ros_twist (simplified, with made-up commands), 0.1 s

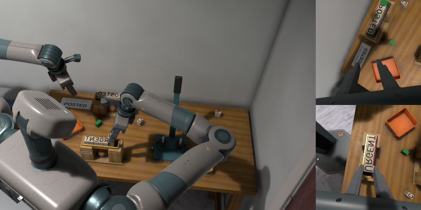R 407 85 152, -16 27 -95, 86 51 0, 27. L 462 363 208, 33 10 -94, -39 -89 -23, 46. Base. Camera -225 -532 1290, 57 37 -73, 59 -81 5

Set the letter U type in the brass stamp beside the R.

right_twist: {linear: {x: -0.005, y: -0.008, z: -0.031}, angular: {x: 0.00, y: 0.00, z: 0.00}}
right_gripper: {position: 0.019}
left_twist: {linear: {x: 0.000, y: 0.000, z: 0.000}, angular: {x: 0.00, y: 0.00, z: 0.00}}
left_gripper: {position: 0.046}
cmd_vel: {linear: {x: 0.000, y: 0.000}, angular: {z: 0.00}}
